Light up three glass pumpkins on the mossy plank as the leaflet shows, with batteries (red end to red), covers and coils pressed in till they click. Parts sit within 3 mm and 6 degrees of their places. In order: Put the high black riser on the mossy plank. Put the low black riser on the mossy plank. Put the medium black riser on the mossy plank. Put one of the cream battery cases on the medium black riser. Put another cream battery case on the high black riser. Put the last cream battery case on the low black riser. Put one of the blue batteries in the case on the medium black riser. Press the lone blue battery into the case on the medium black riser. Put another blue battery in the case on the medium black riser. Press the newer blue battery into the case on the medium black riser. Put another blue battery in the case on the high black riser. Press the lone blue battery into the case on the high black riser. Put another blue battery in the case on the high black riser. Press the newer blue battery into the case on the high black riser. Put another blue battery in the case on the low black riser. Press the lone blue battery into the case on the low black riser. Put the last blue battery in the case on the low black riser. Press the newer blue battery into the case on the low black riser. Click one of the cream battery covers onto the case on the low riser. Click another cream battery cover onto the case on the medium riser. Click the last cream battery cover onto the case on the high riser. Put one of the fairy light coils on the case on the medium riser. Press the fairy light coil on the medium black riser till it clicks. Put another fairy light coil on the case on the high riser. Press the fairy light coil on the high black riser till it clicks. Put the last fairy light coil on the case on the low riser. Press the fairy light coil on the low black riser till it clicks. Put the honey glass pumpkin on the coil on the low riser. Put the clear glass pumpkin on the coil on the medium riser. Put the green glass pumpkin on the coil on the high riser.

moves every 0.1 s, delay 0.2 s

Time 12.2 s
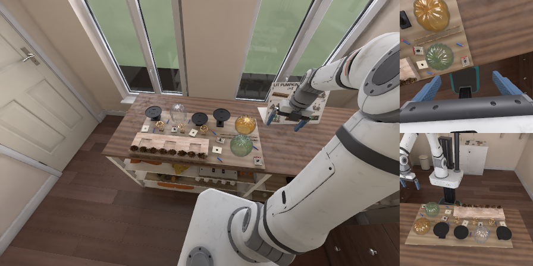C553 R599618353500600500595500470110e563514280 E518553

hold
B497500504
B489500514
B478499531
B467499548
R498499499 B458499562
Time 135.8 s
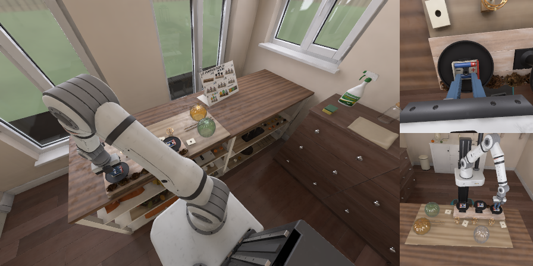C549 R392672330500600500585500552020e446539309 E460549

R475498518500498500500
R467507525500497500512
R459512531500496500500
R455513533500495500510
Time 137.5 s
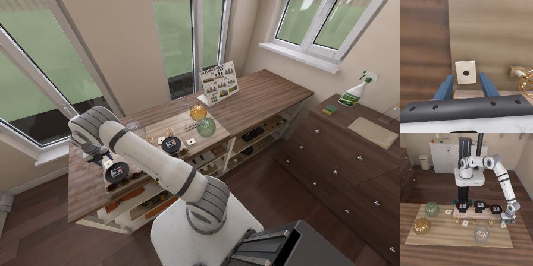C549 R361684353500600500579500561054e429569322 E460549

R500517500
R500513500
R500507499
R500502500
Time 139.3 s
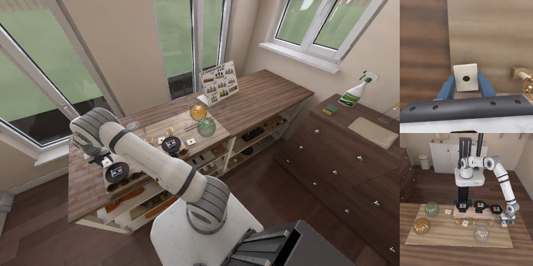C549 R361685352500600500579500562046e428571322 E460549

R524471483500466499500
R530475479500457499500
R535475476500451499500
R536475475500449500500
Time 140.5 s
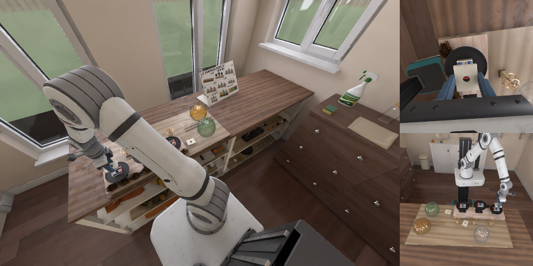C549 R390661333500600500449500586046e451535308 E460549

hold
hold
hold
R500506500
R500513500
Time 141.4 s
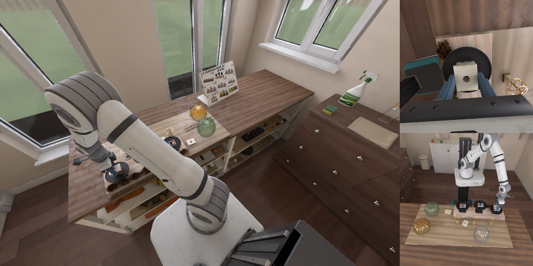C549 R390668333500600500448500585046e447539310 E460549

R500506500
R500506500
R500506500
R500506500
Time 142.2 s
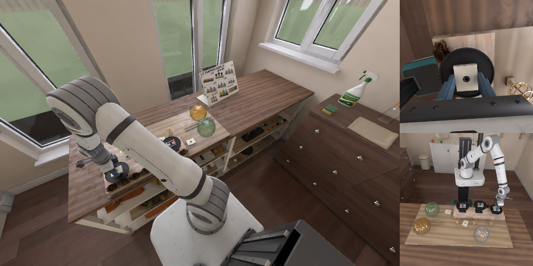C549 R390673333500600500448500585046e444542311 E460549

R500501500500501500507
hold
R500500500
hold
hold
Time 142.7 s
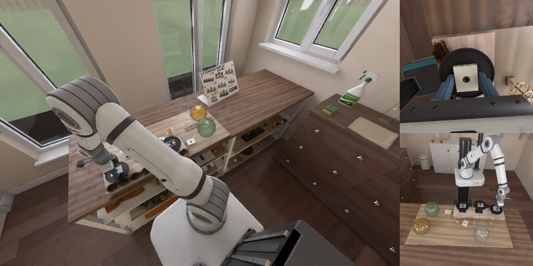C549 R390673333500600500449500586053e445542311 E460549

hold
hold
R501489500
R502479503
R508476510500501500500
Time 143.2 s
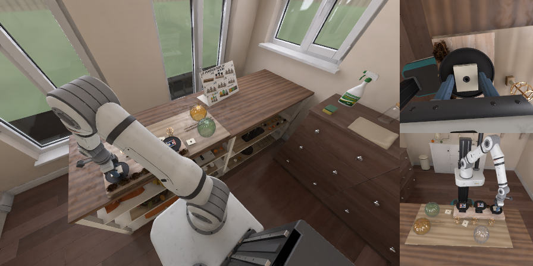C549 R390673333500600500449500586053e445542311 E460549

R514480520500503500503
R522482533500505500500
R529481543500506499505
R534480550500507500500
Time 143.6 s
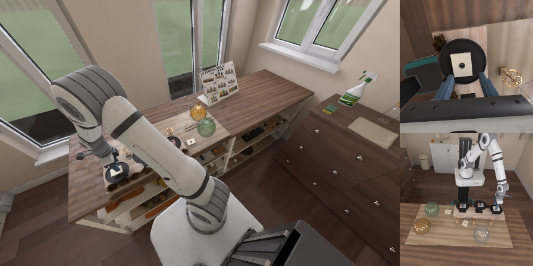C549 R394664339499600500451500587055e451536311 E460549

R537480553500507500500
R537481554500507500500
R537486554500507499505
R535499552501507499500
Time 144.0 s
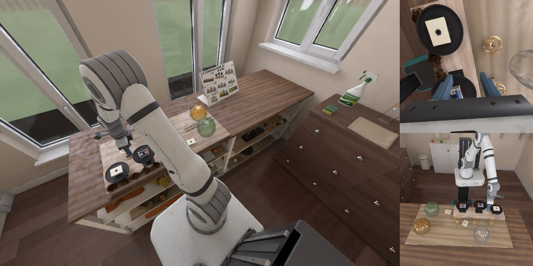C549 R409655360499600499460500592058e461532319 E460549

R534515550501507499500
R531530547501507500500
R529540543500506500503
R526543539500506500500
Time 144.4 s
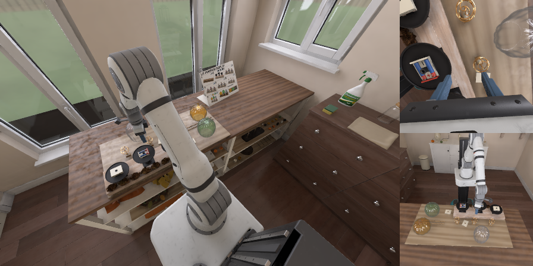C549 R423657381500600500470500595063e468533329 E460549

R523541534501505499500
R517537525501503499500
R511533516501502500500
R505526508
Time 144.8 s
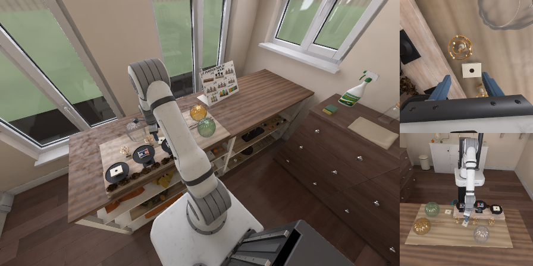C549 R433674397500600499477501597066e469545344 E460549

R502519503
R500510500
hold
hold
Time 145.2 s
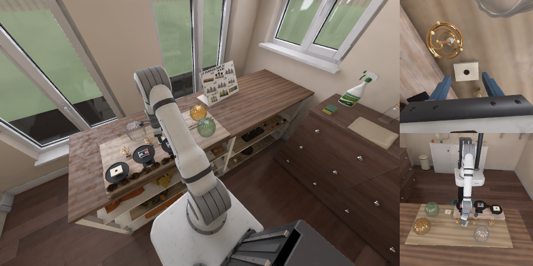C549 R436684400500600500478500598066e468552351 E460549

hold
hold
R500508500
R500516500500501500500
R499518499
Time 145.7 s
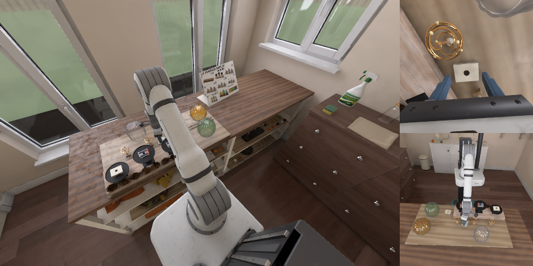C549 R435685400500600500478500598066e468553352 E460549

R499513500
R500507500
hold
hold
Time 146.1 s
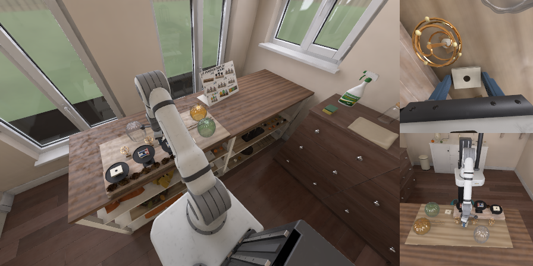C549 R435691400500600500479500598066e466557354 E460549

R500499499500500500480
hold
hold
hold
hold
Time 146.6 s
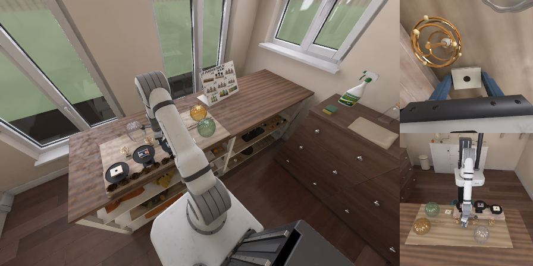C549 R435692400500600500479500598061e466557354 E460549

hold
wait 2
R500490500
R500478500
R501463500
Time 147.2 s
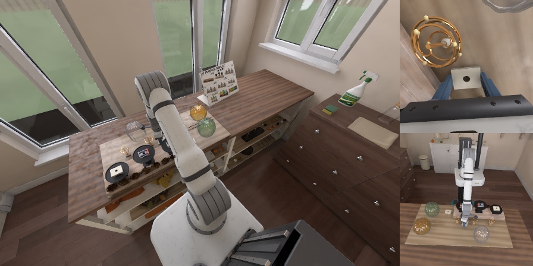C549 R435691400500600500479500598057e466557354 E460549

R501454499
R502451499500502500500
R504454496499505500500
R510462490499514500500
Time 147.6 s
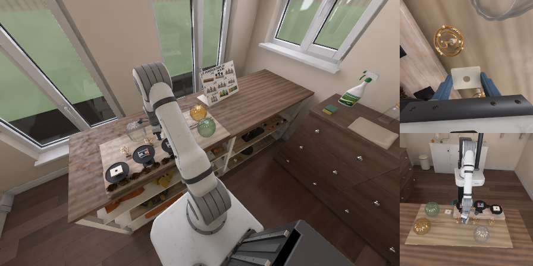C549 R435675400500600500479499598057e469549349 E460549

R517470483500525500500
R525477476500536500500
R530481471499543500500
R532484469499546500500
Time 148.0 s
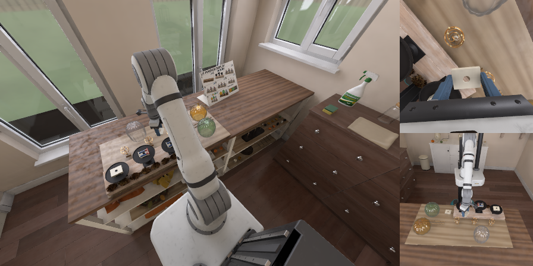C549 R441660395499600501506499600057e476537340 E460549

R531485469499545500500
R527486472499539500500
R522490478499532500500
R516501485499523499500
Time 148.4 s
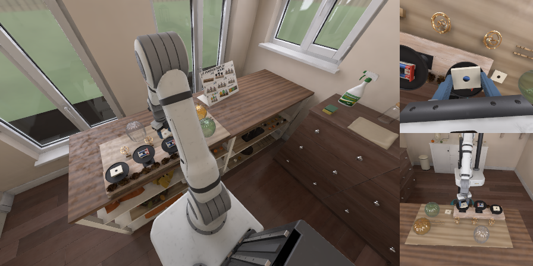C549 R454653382499600500565500576057e485526329 E460549

R510512491500515499500
R504516496500507500500
R501514498
R500508499500500500500
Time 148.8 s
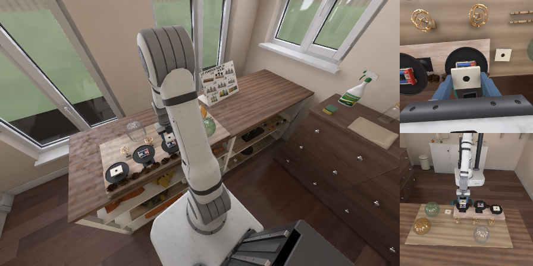C549 R460655376500600500585500553057e488523325 E460549

R500503500
hold
hold
R500506500
R499512501
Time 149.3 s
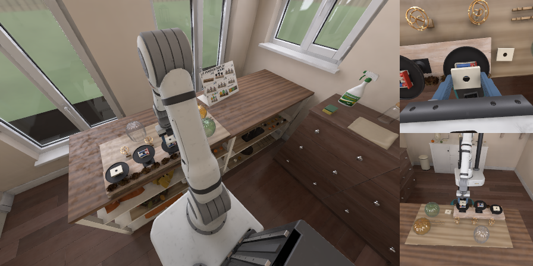C549 R460658376500600500585500552057e487524327 E460549

R499515501
R500514500
R500511499
R500508499
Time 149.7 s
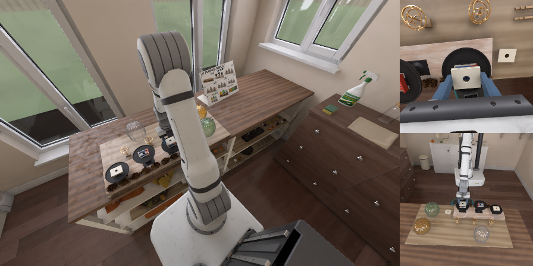C549 R459662376500600500585500552057e486526330 E460549

R500506500
R500505500
R500505500
R500507500
